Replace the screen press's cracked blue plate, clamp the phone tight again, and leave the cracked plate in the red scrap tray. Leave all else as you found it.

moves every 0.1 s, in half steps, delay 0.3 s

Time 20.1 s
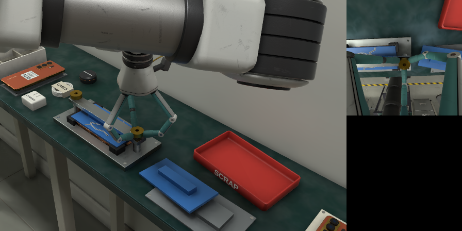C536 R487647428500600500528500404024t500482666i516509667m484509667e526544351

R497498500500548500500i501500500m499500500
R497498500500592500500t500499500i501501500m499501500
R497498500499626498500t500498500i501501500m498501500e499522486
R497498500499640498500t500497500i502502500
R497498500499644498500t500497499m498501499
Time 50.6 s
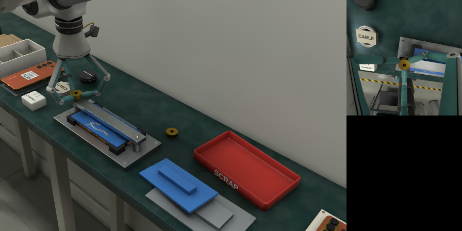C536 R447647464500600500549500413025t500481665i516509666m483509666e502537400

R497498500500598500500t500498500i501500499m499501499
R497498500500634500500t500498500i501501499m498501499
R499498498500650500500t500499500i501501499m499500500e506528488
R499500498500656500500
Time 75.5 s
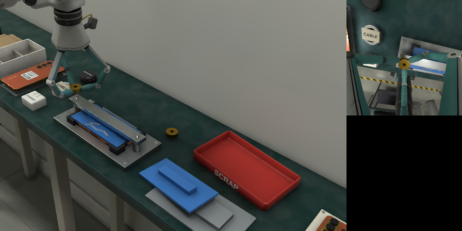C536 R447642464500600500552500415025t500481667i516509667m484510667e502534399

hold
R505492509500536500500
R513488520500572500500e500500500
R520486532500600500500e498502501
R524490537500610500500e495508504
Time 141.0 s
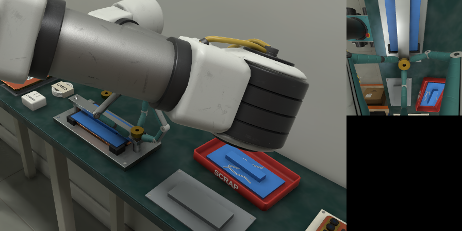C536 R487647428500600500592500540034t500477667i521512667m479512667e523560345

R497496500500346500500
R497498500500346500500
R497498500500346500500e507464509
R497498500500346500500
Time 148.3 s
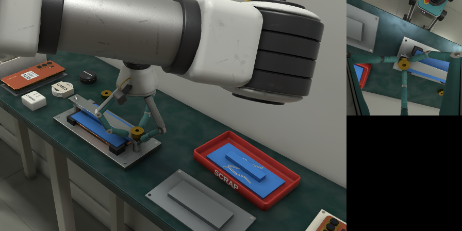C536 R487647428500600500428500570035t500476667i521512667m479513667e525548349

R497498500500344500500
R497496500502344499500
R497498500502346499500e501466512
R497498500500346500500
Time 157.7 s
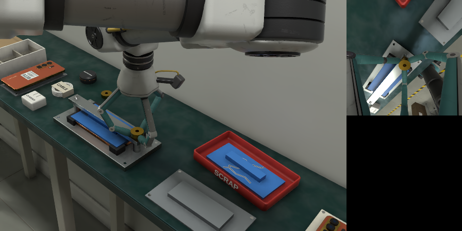C536 R487648429500600500436500423023t500483666i516509667m484510666e526537355

R496496501500644500500
R496496501500644500500e498530484
R496494501500644500500
R496494501500640500500
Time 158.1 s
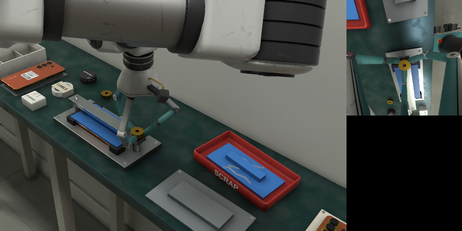C536 R488648428500600500400500494023t500483667i516509666m484510666e526542353

R496494501500618500500e497520490
R497494502499594498500
R497496502499574498500
R497494502500566500500
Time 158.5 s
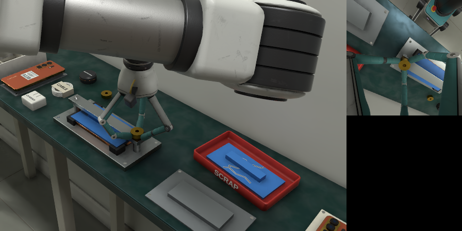C536 R487648428499600500426500567023t500483667i516509666m484510666e526547350

R497494502500562500500
R497494502500562500500
R497494502500562500500
R497494502500560500500m516485488
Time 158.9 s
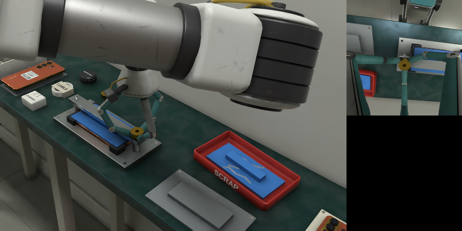C536 R487648428499600500461500592023t500483667i516508666m485510666e525549349

R496494501500548500500i478493487
R497494502499536498500e500500497
R497494502500526497500
R497498500500496500500m515483489
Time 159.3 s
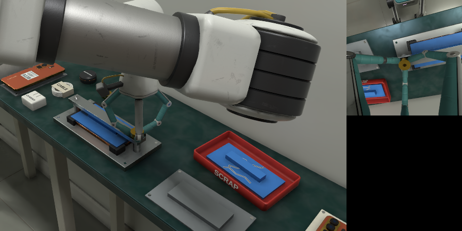C536 R487648428499600500494500600023t500483667i517506666m486511666e525552348

hold
Ri477494488m514483489
hold
hold
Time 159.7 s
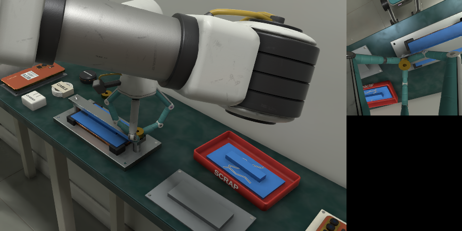C536 R487648428499600500504500600023t500483666i517507666m486511666e525552348

Rt500513493i483495491m512488492
Rt500504498i494498498m505496498
Rt500499500i500500501m500500501
Rt500499500i500501500m499500500
Rt500499500i500501500m499500500
Rt500498499i501501499m498500499
Rt500494500i504503499m495502500
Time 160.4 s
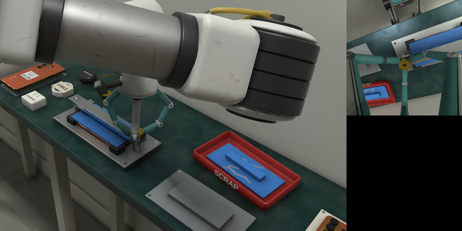C536 R487648428499600500500500600026t500481667i519508668m484511667e525552348

Rt500494500i504504499m495502500
Ri502503501
Rt500499501
hold
hold
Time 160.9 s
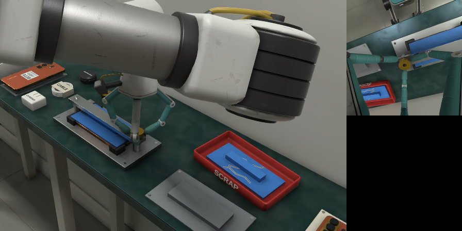C536 R487648428499600500500500600038t500475667i523512667m479513667e525552348

hold
R497476502500494500500
R493454508500482500500
R483444534500450500500
R471452561500418500500t500498500i502502500m498501501
R462468584500396500500
R458482595500386500500
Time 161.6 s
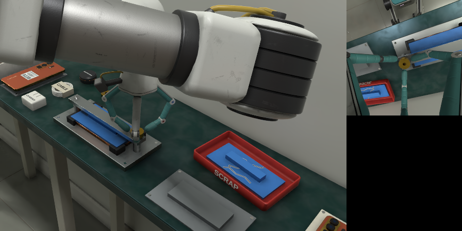C536 R487645428499600500497500600038t500474668i522512668m478513667e525551348

R456490599502382499500m499500500
R456494599502380499500e467482600
R454496600502380499500e461482599
R456498599502380499500e456482599
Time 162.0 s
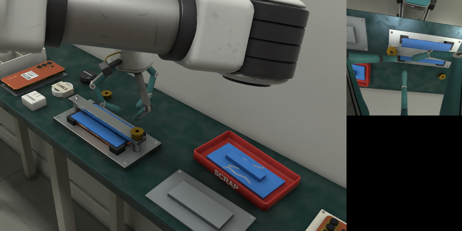C536 R482639440499600499449500586043t500473668i524514668m476514668e523547360

R454498600500380500500
R454498600502380499500
R454500600503380500500
R454504597503380500500
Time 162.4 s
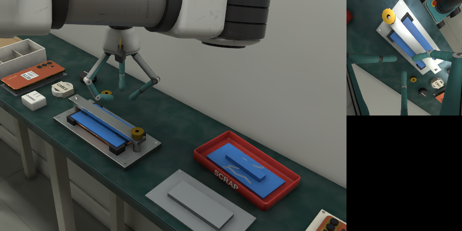C536 R475639456499600499406500535043t500472668i524514668m476514668e516544378

R458518595503380500500
R461532587502384499500e430510573
R468550566502392499500
R476558547502404499500
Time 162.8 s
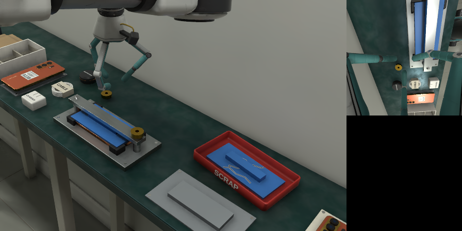C536 R468639472499600499405499469043t500472668i524514668m476514668e507543393

R487556526503428500500
R494546512503450500500
R498528504503472500500
R497514500
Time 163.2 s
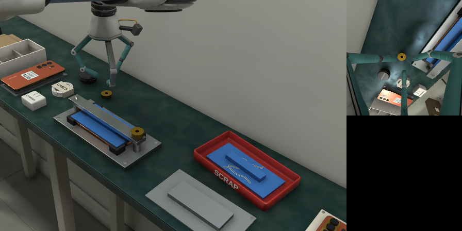C536 R463646485500600499441499419043t500472668i524514668m476514668e496546403

hold
hold
hold
hold
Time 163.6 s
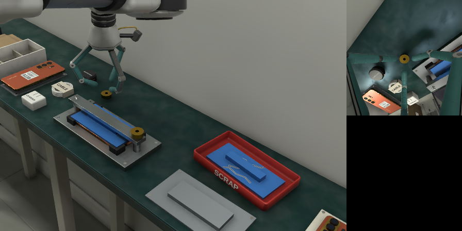C536 R463652486499600500460500408043t500472668i524514668m476514668e493550405

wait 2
R497510500
R499522498
R499534498
R497536500
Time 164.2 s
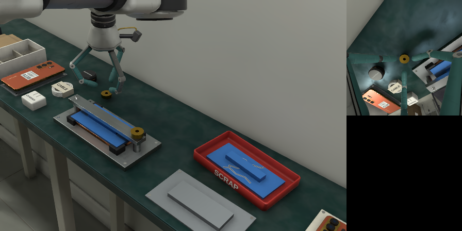C536 R462652486500600500461500408043t500472668i524514668m476514668e494550404

R497532500
R497524500
R497514500
hold
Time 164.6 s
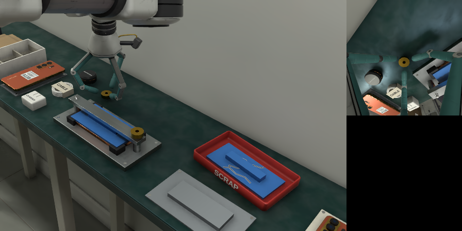C536 R463658486499600500461500408043t500472668i524514668m476514668e492552405

hold
Rt500503500i497498500m503499500
Rt500509500i492495500m508496500
Rt500512500i489494500m511494500
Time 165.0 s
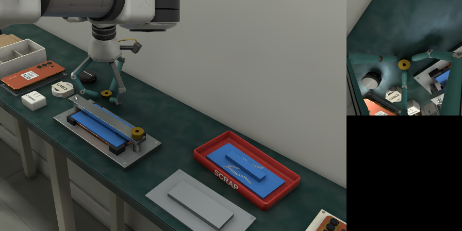C536 R463660486500600500461500408043t500472668i524514668m476514668e491555405

Rt500503498i497498498m503498498
Rt500504496i495497496m505497496
Rt500507495i492495494m508495494
hold
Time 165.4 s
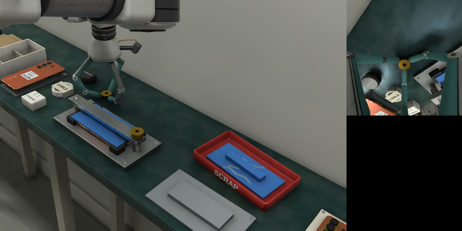C536 R463660486500600500461500408026t500481668i517510669m483510668e491555405

hold
hold
Rt500505498
hold
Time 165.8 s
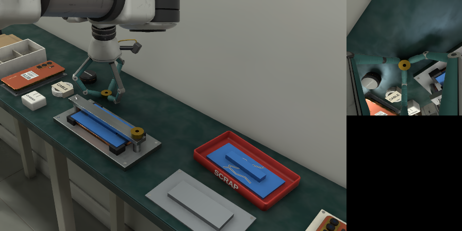C536 R463661486500600500461500408025t500482666i516510666m484510666e491555405

hold
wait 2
R497476500
R497450500499494498500e510468503
R493418495499474498500e522446498
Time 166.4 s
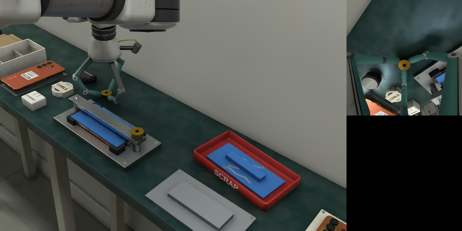C536 R463661486500600500461500408025t500482666i516509666m484510666e491555405

R488400484499450498500e531434491
R470402462500424500500e539434482
R454416435500408500500e545440472
R440444417500404500500
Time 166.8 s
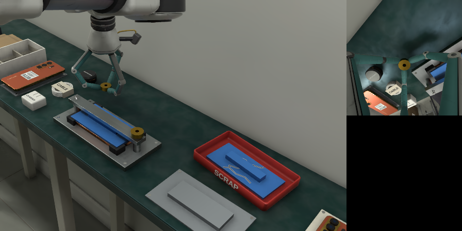C536 R462652486500600500468500405025t500482666i516509666m484510666e493550405

R437472410500410500500
R442492416497420500500
R449506428497432500500
R464516452498452501500
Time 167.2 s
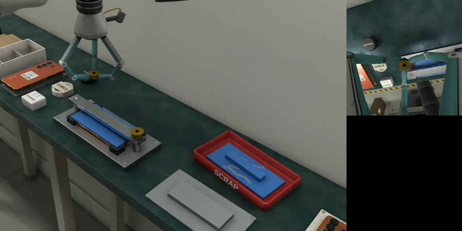C536 R454640474500600501523501403025t500482666i516509666m484509666e501539400

R476522470498468501500
R487518487
hold
hold
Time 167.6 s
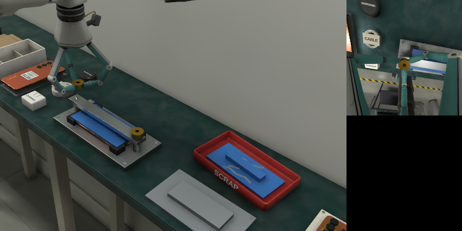C536 R448642464500600500552500415025t500482666i516509666m484509666e503540397

R496500498
hold
hold
R497502500
R497506500
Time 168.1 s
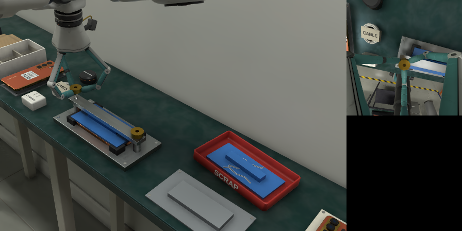C536 R447643464500600500555500416025t500482666i516509666m484509666e503540398

R497510500
R498510501
R498510501
R498508501502504499500
R497504500502522499500
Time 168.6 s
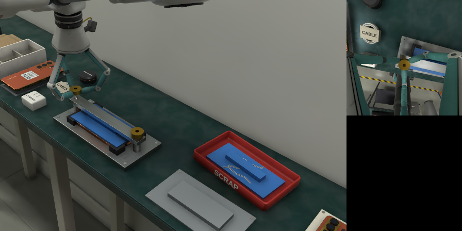C536 R447644464500600500555500416025t500482666i516509666m484509666e503541398

R497500500500548500500e502506496
R497498500500582500500
R497498500500610500500
R497500500500628500500
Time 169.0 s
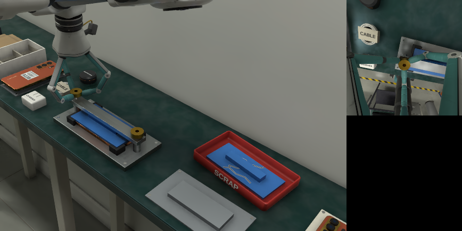C536 R447646464500600500552500415025t500482666i516509666m484509666e503542398

R497498500500634500500
R497498500500636500500e499528493
R497498500500636500500
R497498500499638498500
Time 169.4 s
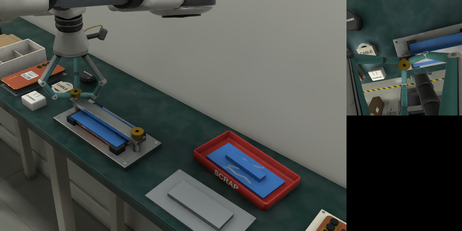C536 R447646464500600500491500400025t500482666i516509666m484509666e503547396

R497498500499638498500
R497498500499638498500
R497498500500638500500
R497498500500638500500e497534487
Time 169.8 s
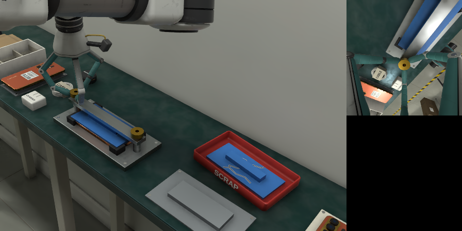C536 R447646464500600500431500427025t500482666i517509666m484510666e503550395

R497498500500638500500
R497498500500638500500
R497498500500638500500
R497498500500638500500
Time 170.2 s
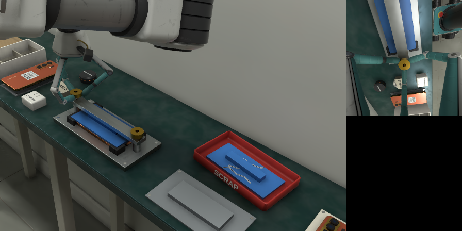C536 R447646464500600500400500496025t500482666i517509666m484510666e503556393

R497498500499638498500e491536489
R497498500499638498500
R497498500499638498500
R497498500500638500500
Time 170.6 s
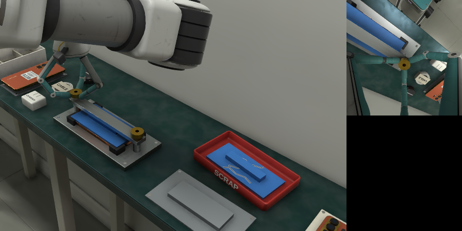C536 R447646464499600500426500567025t500482666i517509666m484510666e502563390

R497498500502638499500
R497498500502638499500e482544484
R497498500500638500500
R498498501500638500500
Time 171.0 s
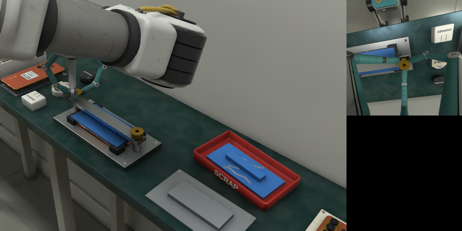C536 R447646464499600500495500600025t500481666i517509666m484510666e499569389

R498498501500638500500
R497498500499638498500e472546487
R497498500499636498500t500507496i493496497m507496497
R497498500502636499500
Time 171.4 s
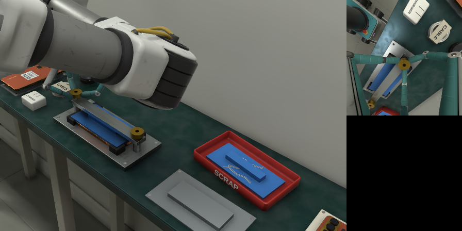C536 R447646464499600500566500575025t500481666i517509666m484510666e496577386

R497498500500630500500t500505498i495497498m505497498
R497498500500594500500t500501499i498499499m502499499
R498498501499544498500t500499500i500500499m499500500e490512497
R498498501500474497500t500499500i501501500
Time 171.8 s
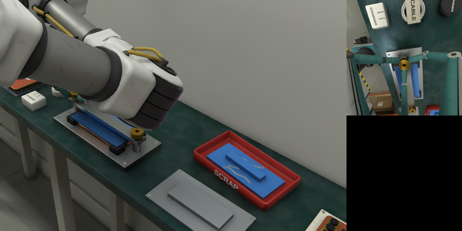C536 R447647464500600500600500508024t500482666i517509666m484510666e491585384

R497498500502418499500t500498500i501501500m498500500
R497498500500380500500t500498500i502501500m498501500
R497498500500364500500t500498500i502501500e541444513
R497498500500358500500
